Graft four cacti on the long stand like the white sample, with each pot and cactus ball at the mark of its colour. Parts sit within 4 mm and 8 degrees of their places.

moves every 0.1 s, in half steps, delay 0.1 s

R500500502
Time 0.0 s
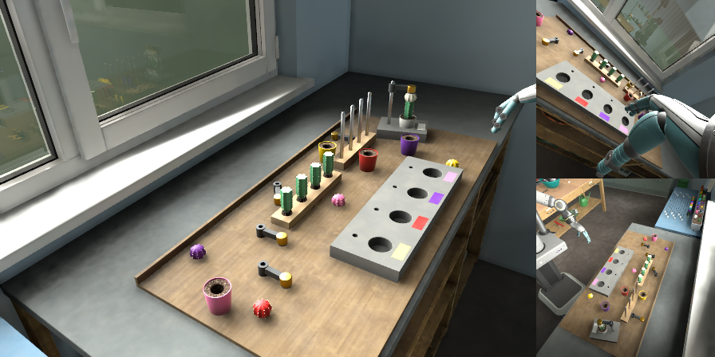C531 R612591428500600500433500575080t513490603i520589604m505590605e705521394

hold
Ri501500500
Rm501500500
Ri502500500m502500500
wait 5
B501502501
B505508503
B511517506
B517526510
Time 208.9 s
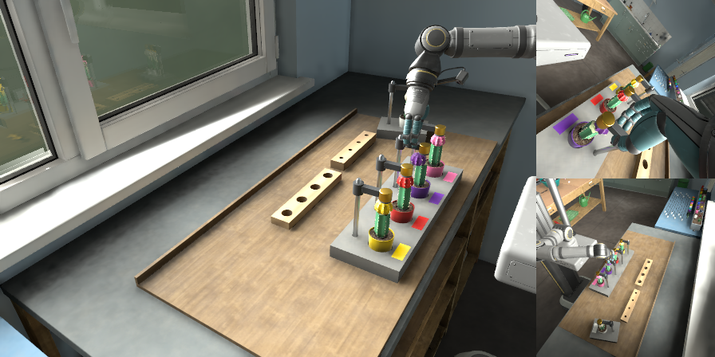C531 R575611467500600500446500416016t513524604i520554605m505553605e663567473

Rt500504499i500499499m500498499
Rt501509498i499496499m500495499
Rt500502501i500497501m500497501
Rt499497501i500498501m500502501
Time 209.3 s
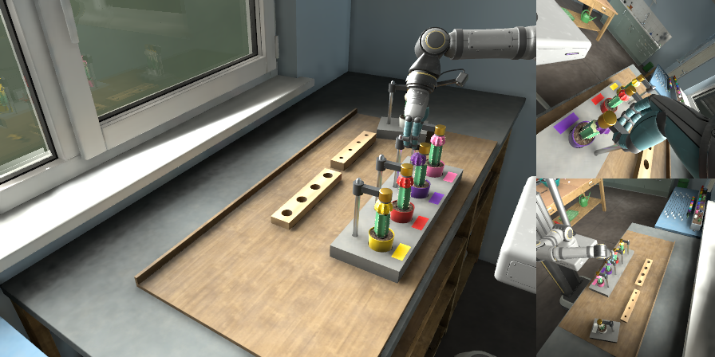C531 R575612467500600500447500415009t513529603i520552604m505551604e663567473

Rt500501500i500501500m500499500
Rt501510496i499498498m500496497
Rt502520493i499492497m499489496
Rt502519493i499490497
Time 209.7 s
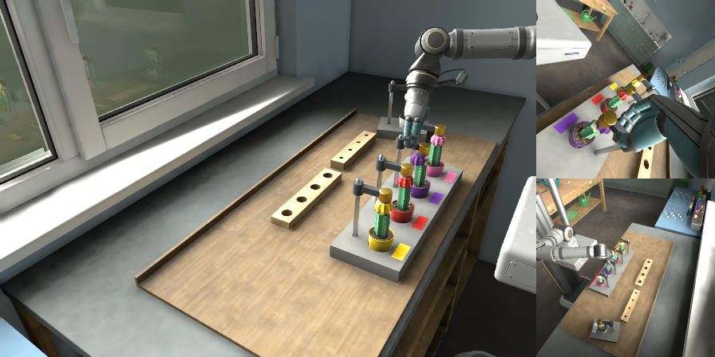C531 R575612467500600500447500416008t513530603i519552605m506550604e663567473

Rt501517494
Rm500490496
hold
hold
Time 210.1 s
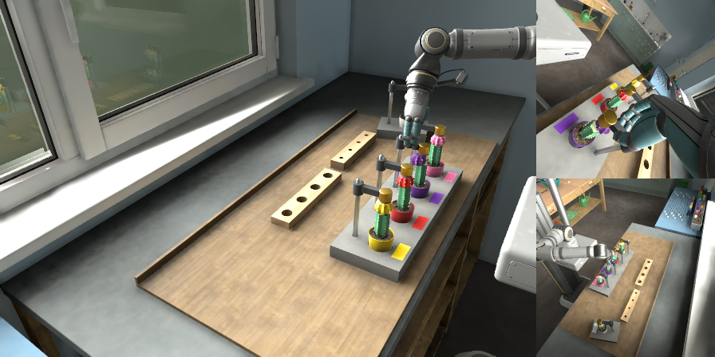C531 R575612467500600500447500416006t513530604i520550605m506549605e663567473

R498494500
R498488500500500498500
R498484500
R500484500497500496500
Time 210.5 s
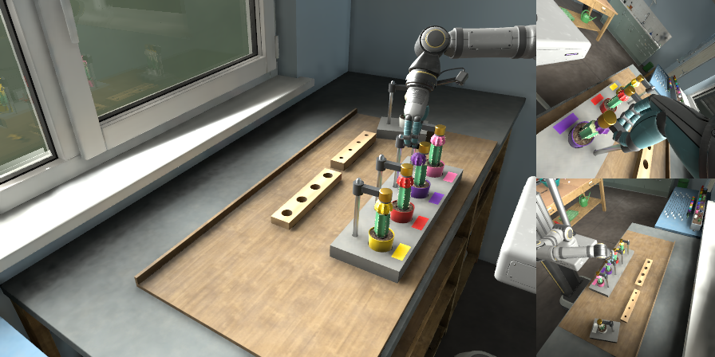C531 R575611467501600500446500416007t513530604i520550605m506549605e662567473

R500484500
R500484500
R498488500
hold
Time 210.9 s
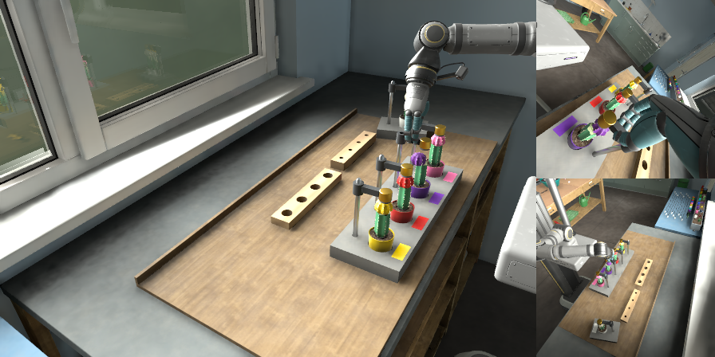C531 R575609467502600499446500416007t513530604i520550605m506549605e662566473

hold
R500498502
hold
hold
R500478500
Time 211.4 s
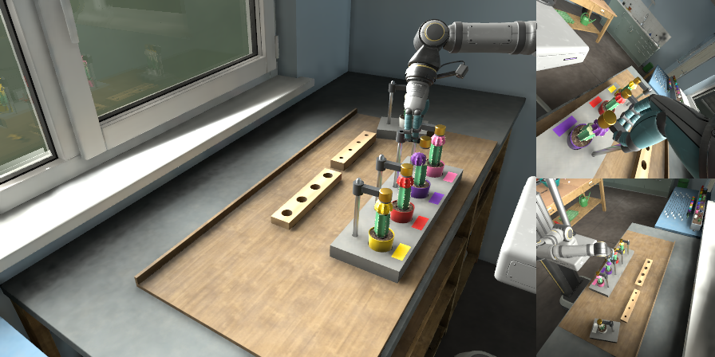C531 R575608467502600499447500416007t513530604i520550605m506549605e661565473

R493460497
R469456488
R438472478
R407506482
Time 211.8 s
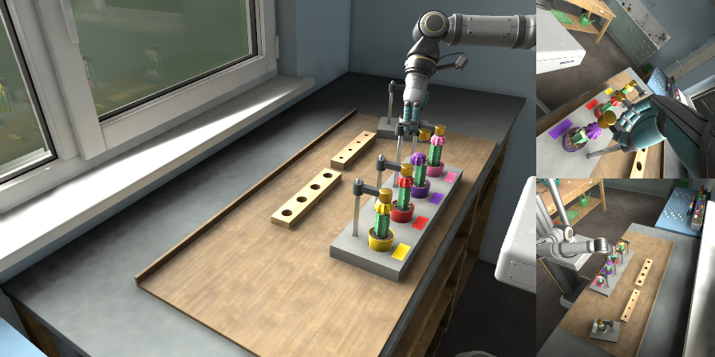C531 R573603466502600499446500416007t513530604i520550605m506549605e660563473

R389538496
R392568522
R405588543e403550515
R427606555e419566514
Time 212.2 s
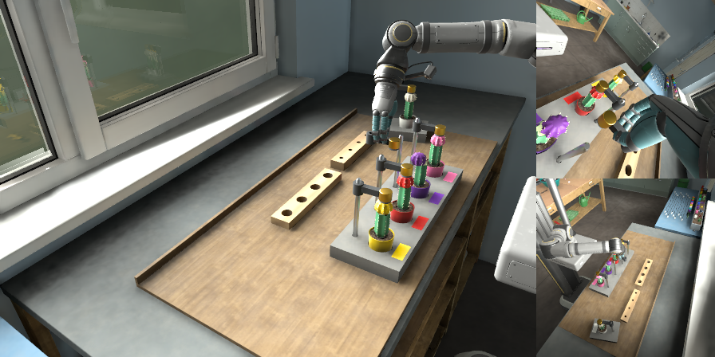C531 R556609466502600498447500415007t513530604i520550605m506549605e645564475

R449618559
R467620551
R482616540
R491596524
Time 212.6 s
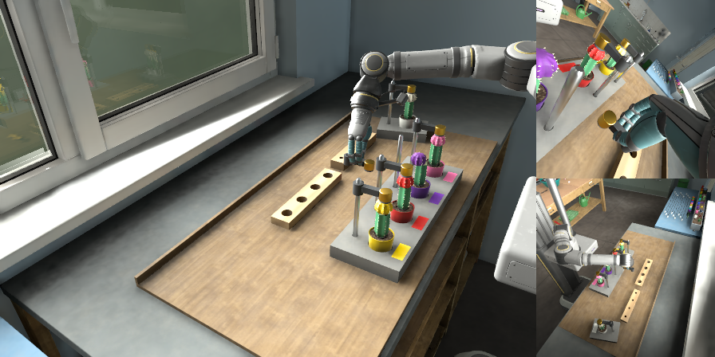C531 R547628475502600498447499415007t513530604i520550605m506549605e632575477

R496572513
R501540504502500500500
R500518502
hold
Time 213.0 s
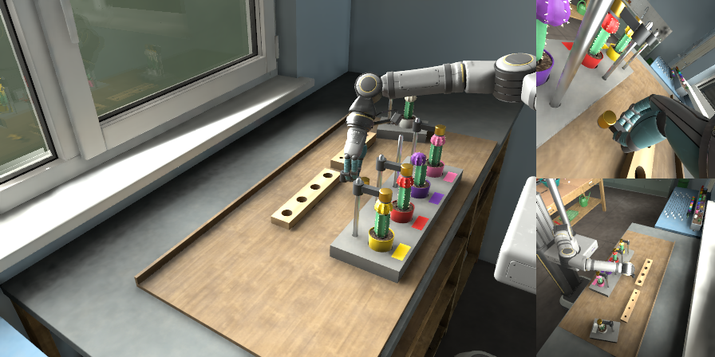C531 R546639477502600499447500415007t513530604i520550605m506549605e630581477

R500500500
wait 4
R500504500
R500508500
R500512500
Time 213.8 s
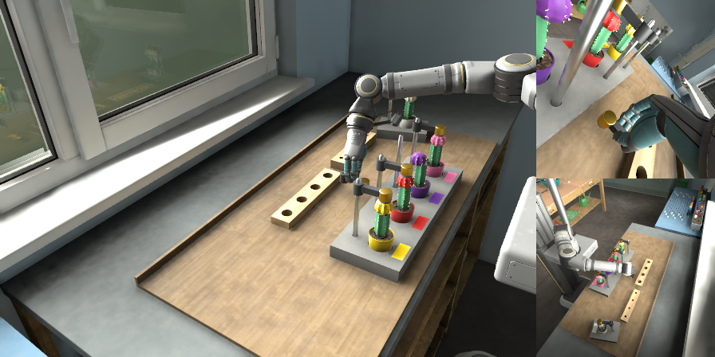C531 R546640477502600499447500415007t513530604i520550605m506549605e630581477

R500514500
R500514500
R500514500
R500514500
